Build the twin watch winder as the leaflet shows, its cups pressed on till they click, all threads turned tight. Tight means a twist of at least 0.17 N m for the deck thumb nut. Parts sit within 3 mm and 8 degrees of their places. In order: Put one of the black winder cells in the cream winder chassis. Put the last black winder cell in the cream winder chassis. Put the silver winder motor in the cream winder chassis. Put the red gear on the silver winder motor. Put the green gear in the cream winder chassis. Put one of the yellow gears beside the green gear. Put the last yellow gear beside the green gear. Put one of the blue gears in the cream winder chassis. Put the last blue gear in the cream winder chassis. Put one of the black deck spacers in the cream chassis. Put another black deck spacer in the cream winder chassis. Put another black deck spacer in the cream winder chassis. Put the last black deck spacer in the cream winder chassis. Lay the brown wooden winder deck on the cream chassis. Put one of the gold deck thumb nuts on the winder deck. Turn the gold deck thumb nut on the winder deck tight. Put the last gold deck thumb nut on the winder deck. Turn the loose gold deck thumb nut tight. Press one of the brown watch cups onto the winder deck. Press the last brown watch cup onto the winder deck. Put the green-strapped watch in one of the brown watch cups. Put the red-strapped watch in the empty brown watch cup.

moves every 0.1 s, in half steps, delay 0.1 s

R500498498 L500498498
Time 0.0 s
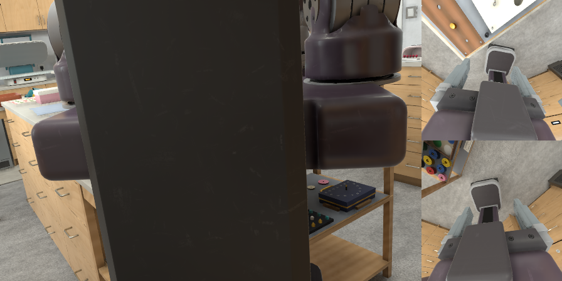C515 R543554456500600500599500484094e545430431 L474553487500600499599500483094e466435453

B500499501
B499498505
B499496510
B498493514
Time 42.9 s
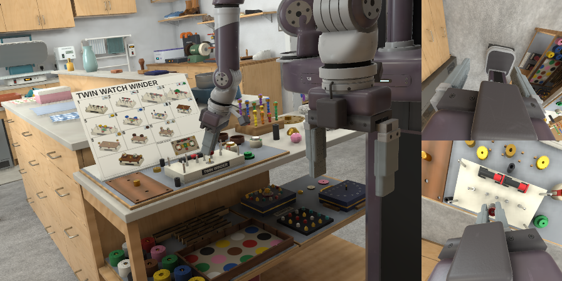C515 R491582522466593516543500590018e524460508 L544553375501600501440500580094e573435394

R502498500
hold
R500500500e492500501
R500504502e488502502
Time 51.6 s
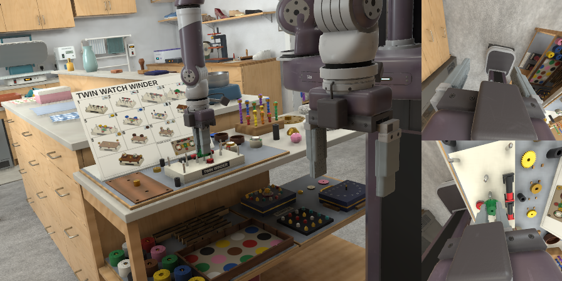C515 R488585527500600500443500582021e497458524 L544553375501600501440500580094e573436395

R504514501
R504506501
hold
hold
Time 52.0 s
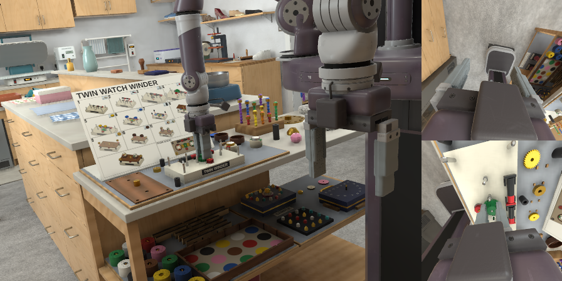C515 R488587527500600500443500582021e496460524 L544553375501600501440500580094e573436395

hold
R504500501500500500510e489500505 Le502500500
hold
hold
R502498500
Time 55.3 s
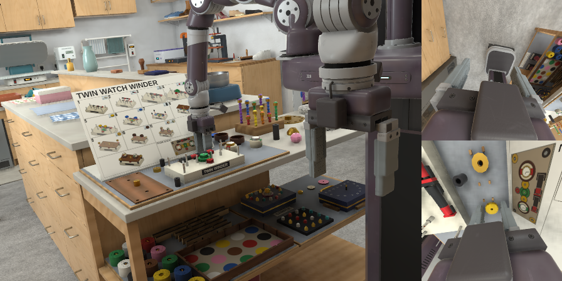C515 R487596562500600500442500582039e503472548 L544553375501600501440500580094e573436395

hold
R502498498500500500461
hold
hold
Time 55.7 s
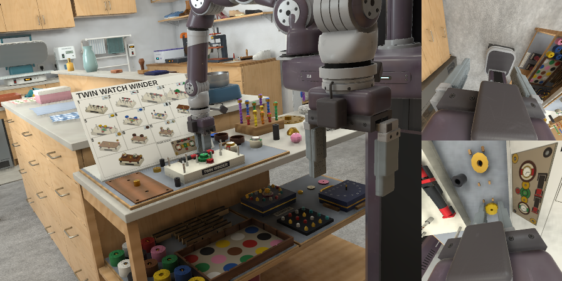C515 R487596562500600500443500582026e503472548 L544553375501600501440500580094e573436395

R502498500
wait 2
R502486500
R503472496
R506458485
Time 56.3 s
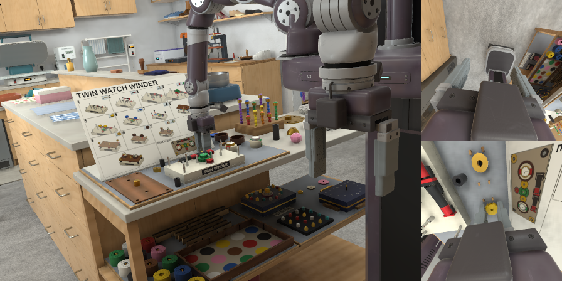C515 R487593562500600500443500582026e503469548 L544553375501600501440500580094e573436395

R509448469
R511446449
R516448432
R517454422
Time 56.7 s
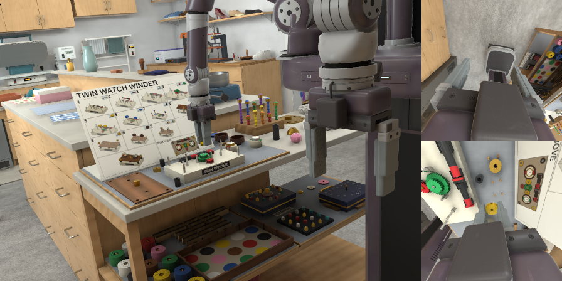C515 R489582552500600501443499582026e504457540 L544553375501600501440500580094e573436395

R518464418
R520478418
R519494424
R514512447
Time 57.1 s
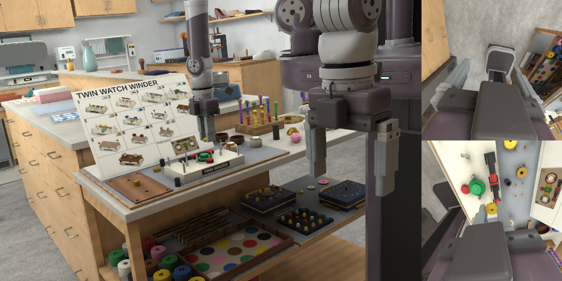C515 R492577537500600501443499582026e503451531 L544553375501600501440500580094e573436395

R508524471e490524482 Le498500500
R504518488e495520493
Re498506498
hold
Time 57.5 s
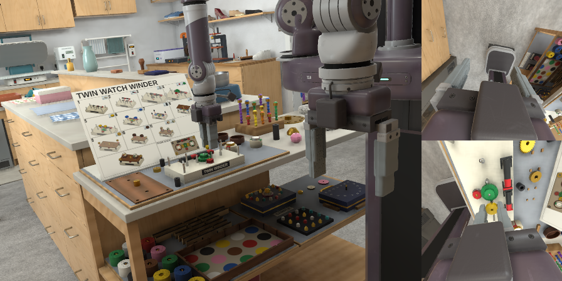C515 R493581531500600500443500582026e501454527 L544553375501600501440500580094e573436395

hold
R502500498
R502504498
R502510498
R502514498
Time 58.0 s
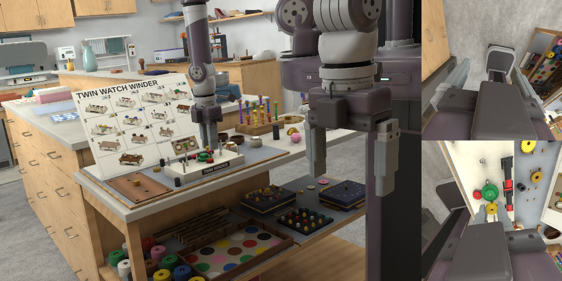C515 R493582531500600500442500582026e501455527 L544553375501600501440500580094e573436395

R502516500
R502518500
R502514500e487514506 Le502500500
R502506500e489508505
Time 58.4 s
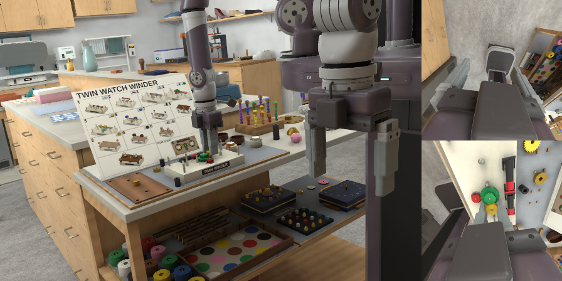C515 R493586531500600500442500582026e498459528 L544553375501600501440500580094e573436395

Re496502501
hold
hold
R504500499500500500510
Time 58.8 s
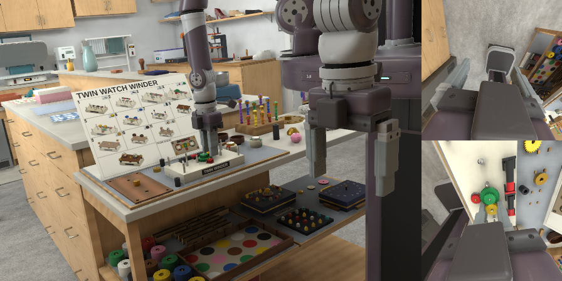C515 R493586531500600500442500582026e498459528 L544553375501600501440500580094e573436395

R504500499500500500508
hold
hold
R502492500
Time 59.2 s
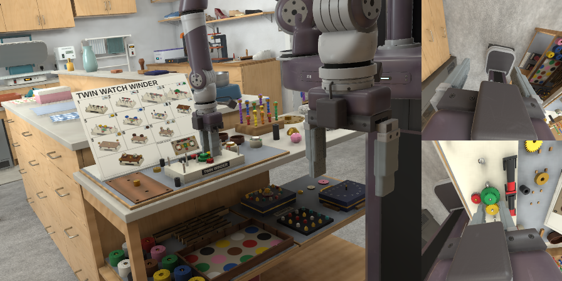C515 R493587530500600500442500582034e498459528 L544553375501600501440500580094e573436395

R502480500
R494466501500498500500
R484456502500494500500
R461460504500488500500
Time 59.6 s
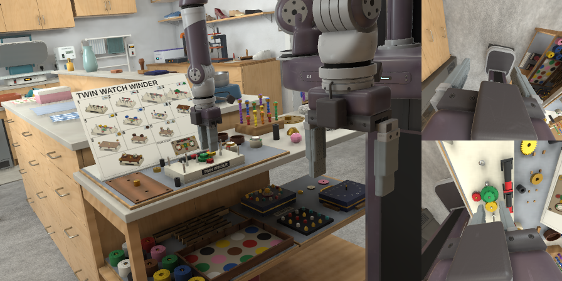C515 R492581531500600500441500581034e499455528 L544553375501600501440500580094e573436395

R436478509500482500500
R420494511500480500500
R418506510500480500500
R420514511500480500500
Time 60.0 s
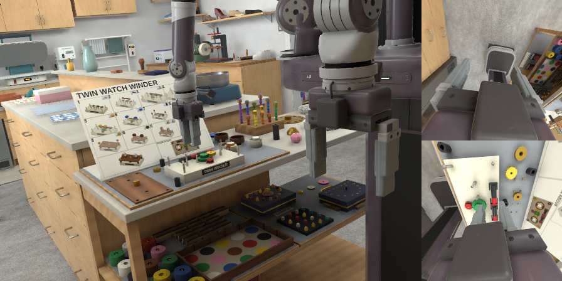C515 R477578533500600500431500573034e497453525 L544553375501600501440500580094e573436395

R424520511500480502500
R438526509500482502500
R461528504500486502500
R482522501500492502500
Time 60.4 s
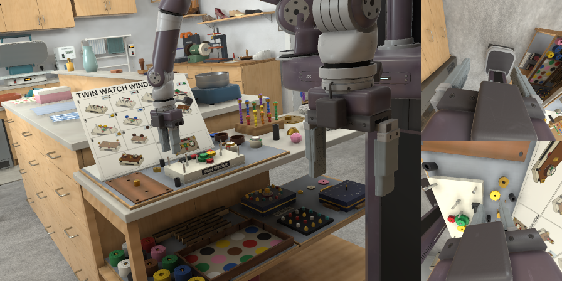C515 R461584535501600500421501561034e490464524 L544553375501600501440500580094e573436395

R496508501
R502500500
hold
hold
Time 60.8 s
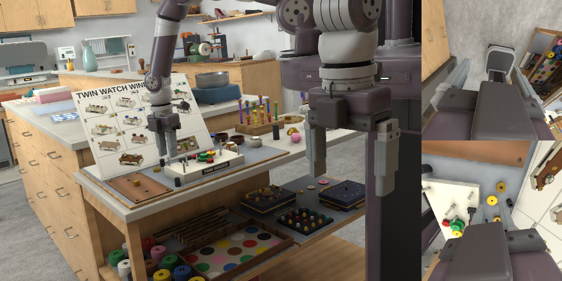C515 R460586535500600500420500560034e490466524 L544553375501600501440500580094e573436395

R502506500
R500516500
R500528500
R502536500
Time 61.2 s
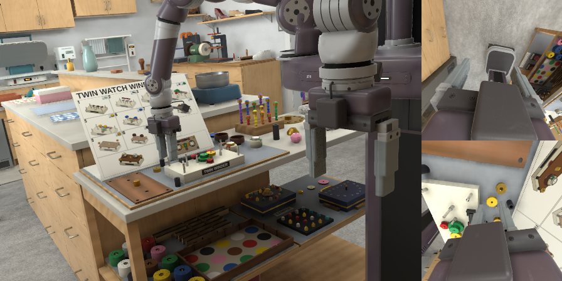C515 R460590535500600500420500560034e488469525 L544553375501600501440500580094e573436395

R504534501
R502524500502500502500
R502514500
R502504500
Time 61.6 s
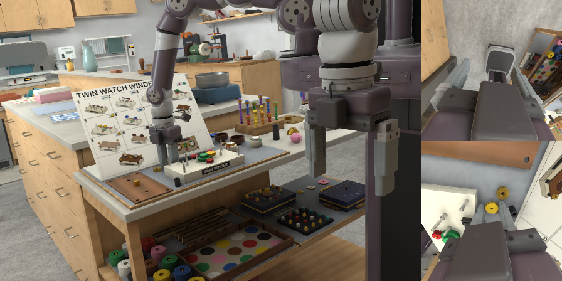C515 R460596535500600500420500560034e487474525 L544553375501600501440500580094e573436395

hold
R502500498
R502498498500500500466
R502498500
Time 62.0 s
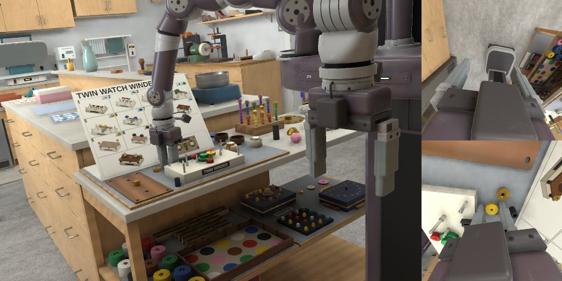C515 R460596535500600500420500560026e487475525 L544553375501600501440500580094e573436395

hold
hold
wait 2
R502486498
R504472499
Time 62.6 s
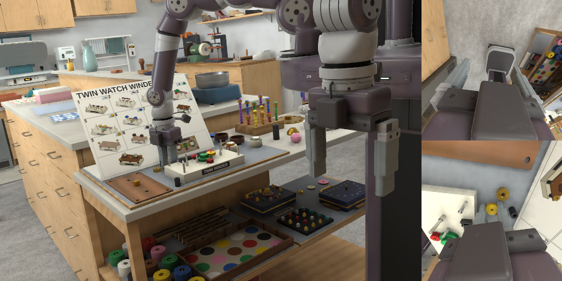C515 R460596535500600500420500560025e487474525 L544553375501600501440500580094e573436395

R508454497500502500500
R517440492500508500500
R533438483500512500500
R550446475498514498500
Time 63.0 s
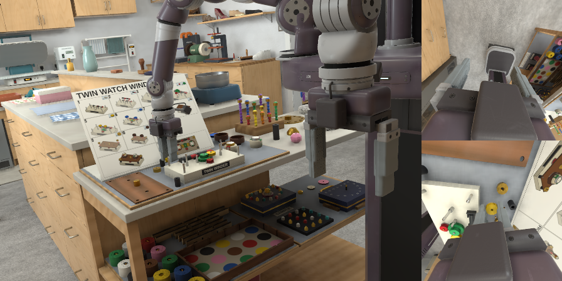C515 R461587535499600501422499562025e490466524 L544553375501600501440500580094e573436395

R557456470498516498500
R563464467500518500500
R565480467500518500500
R563496467498516498500
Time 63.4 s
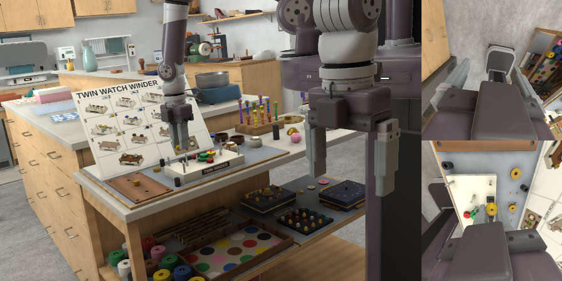C515 R474577527499600501431499573025e496452520 L544553375501600501440500580094e573436395

R546514476498512498500
R526526488500510500500
R511520495
hold
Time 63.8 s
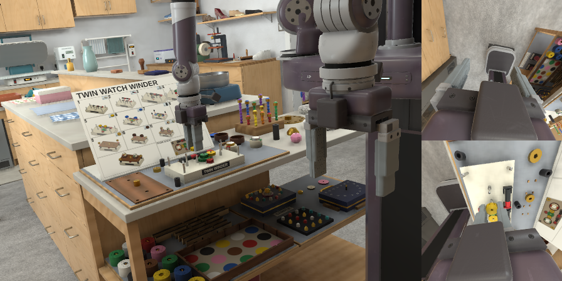C515 R483581523500600500438500579025e496454519 L544553375501600501440500580094e573436395

R502498500
hold
hold
R502500500
R502504502
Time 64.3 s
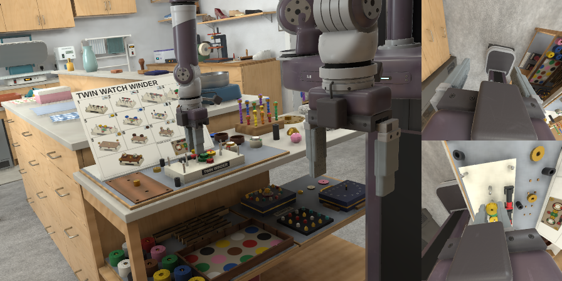C515 R483581523500600500438500579025e495455519 L544553375501600501440500580094e573436395

R502508500
R502512500
R502516500
R502518498
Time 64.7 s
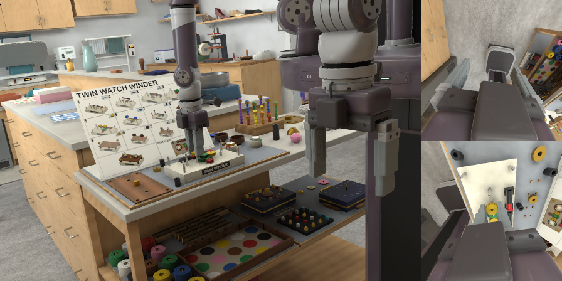C515 R482584523500600500438500579025e494457520 L544553375501600501440500580094e573436395

R502514500
R502506500
hold
hold
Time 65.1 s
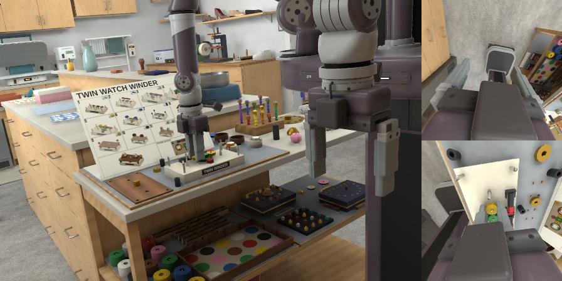C515 R482586523500600500438500579025e493460520 L544553375501600501440500580094e573436395

R504500501500500500510
R504500501500500500509
hold
hold
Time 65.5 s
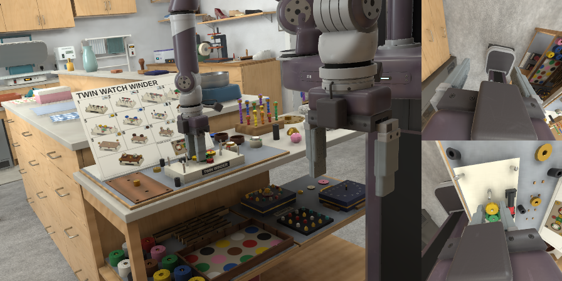C515 R483587523500600500438500579034e494460520 L544553375501600501440500580094e573436395

R502490498
R502478498
R505468507500502500500
R511458522500506500500
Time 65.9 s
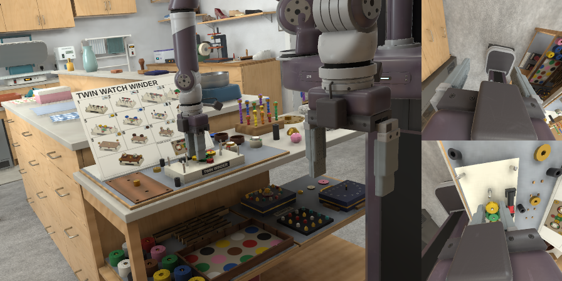C515 R483585523500600500438500579034e494458520 L544553375501600501440500580094e573436395

R522458546500514500515
R534470572500520500500
R540484587498522500500
R541490593500524500500
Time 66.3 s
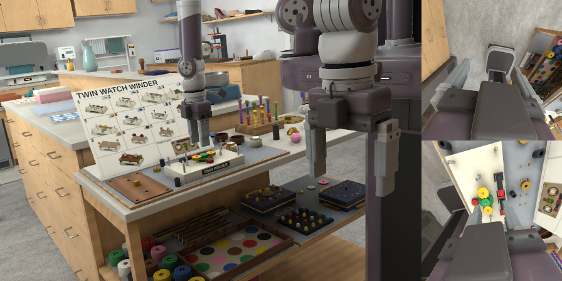C515 R487577533500600500446499584049e501451527 L544553375501600501440500580094e573436395

R539494593500524498500
R537496594500524498500
R535498596502526500500
R532500598502528500500
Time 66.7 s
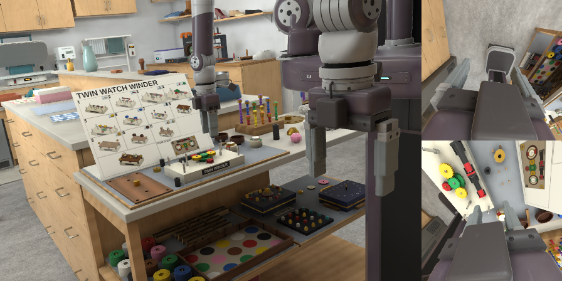C515 R495576553500600499462501593049e510451541 L544553375501600501440500580094e573436395

R528502599502528498500
R526504599502528498500
R520506598502530500500
R518508600502530500500
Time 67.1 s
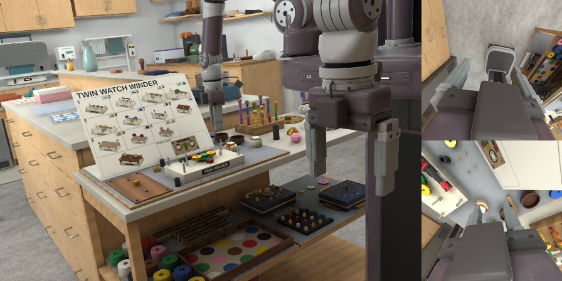C515 R501576574500600499483501598049e518454553 L544553375501600501440500580094e573436395

R514508601502530500500
R507510602502532500500
R504512600502534498500
R498516597502536498500
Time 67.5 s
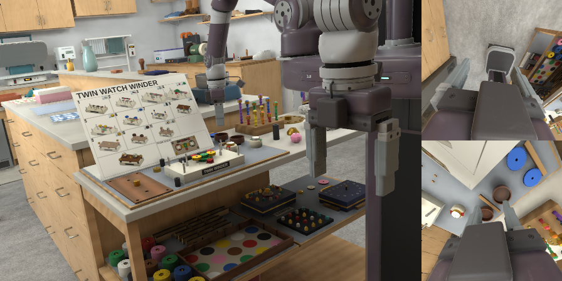C515 R503579599500600499510501600049e524466565 L544553375501600501440500580094e573436395

R492518594502534500500
R488522585502532500500
R483526564502528500500
R478528537502522500500
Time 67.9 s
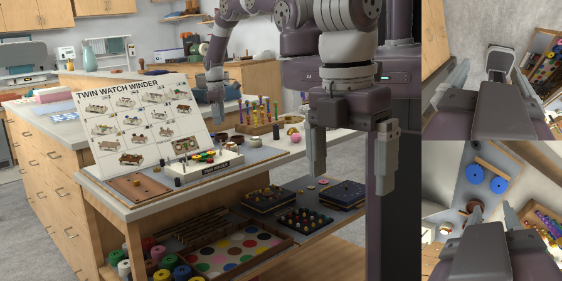C515 R502583617500600499531501595049e525480570 L544553375501600501440500580094e573436395

R484520516504514501500
hold
R498500500502502500500
hold
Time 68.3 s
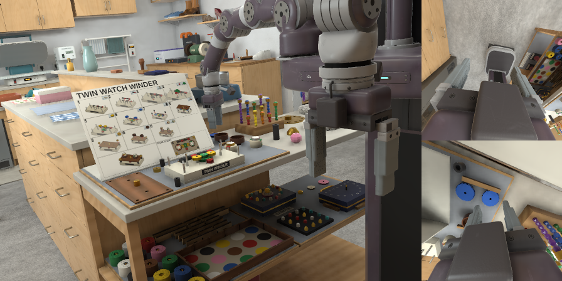C515 R499587622500600500542500591049e524490571 L544553375501600501440500580094e573436394

hold
R500506498
R499516496
R499524496
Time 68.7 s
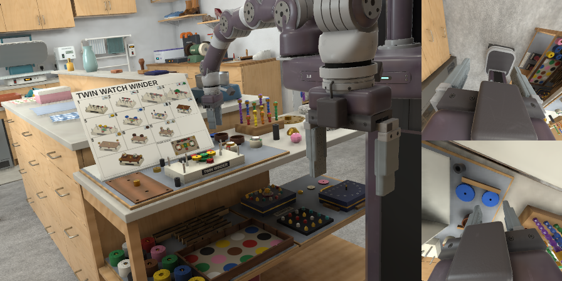C515 R498588622500600500542500591049e523492570 L544553375501600501440500580094e573436395

R500530498
R502528500
R502524500500500502500
R500514498
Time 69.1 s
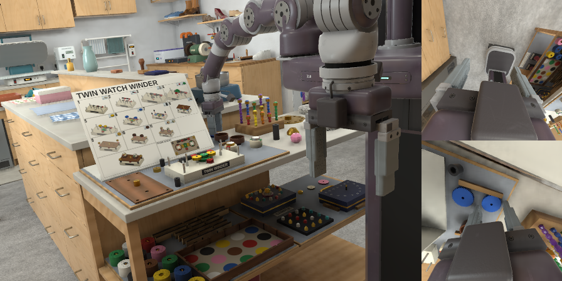C515 R498595622500600500542500591049e524499570 L544553375501600501440500580094e573436395

R500506498
R502502498
hold
hold
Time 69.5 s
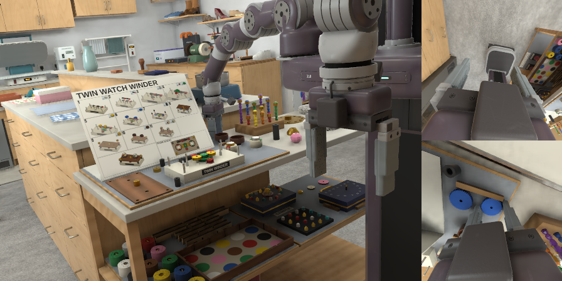C515 R498597622500600500542500591049e524501570 L544553375501600501440500580094e573436395

R500498498500500500460
R500496498500500500460
R502496498500500500460
hold
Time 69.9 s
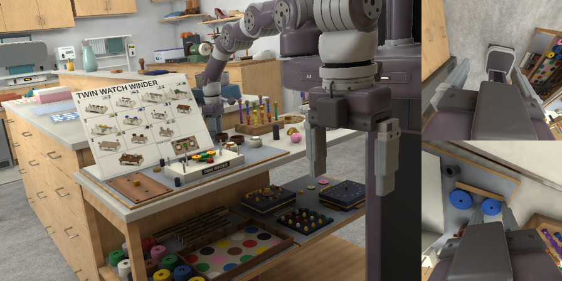C515 R498596622500600500542500591041e524501570 L544553375501600501440500580094e573436395

hold
R500498498
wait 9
R501486496
R501470496
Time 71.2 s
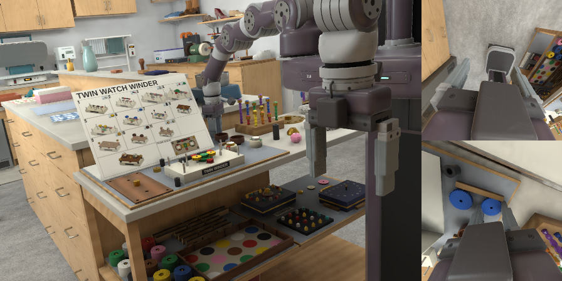C515 R498597622500600500542500591041e524501570 L544553375501600501440500580094e573436395

R503450496
R505436495
R513438469500496500500
R521448438500494500500
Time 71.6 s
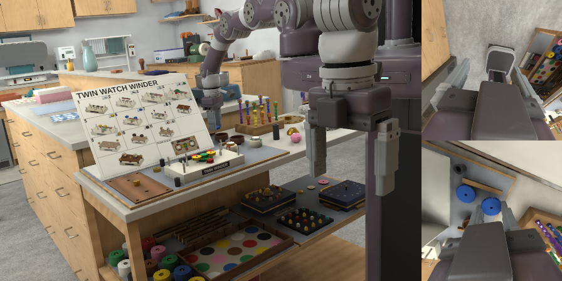C515 R498586621499600500542500591041e524483570 L544553375501600500440500580094e573436395

R524464417498492498500
R526476407498492498500
R525486400498492500500
R523490398498492500500
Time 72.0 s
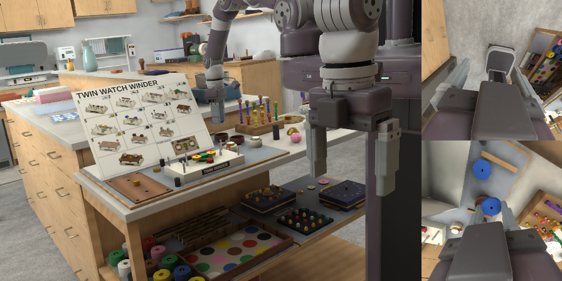C515 R503579603500600501537499593041e524464563 L544553375501600501440500580094e573436395

R519490400498492500500
R515490399498492500500
R511494398498492500500
R507494398498490500500
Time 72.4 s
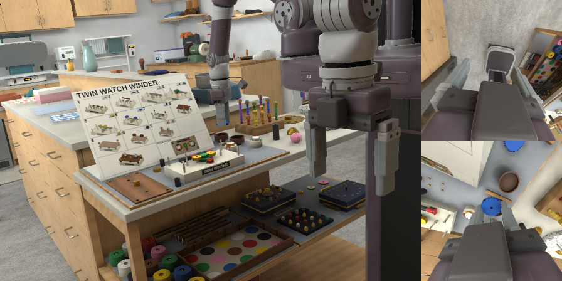C515 R507577581500600501531499595041e522454555 L544553375501600500440500580094e573436395

R502494399498490500500
R499496399498492500500
R495498396498492500500
R491498398498492500500
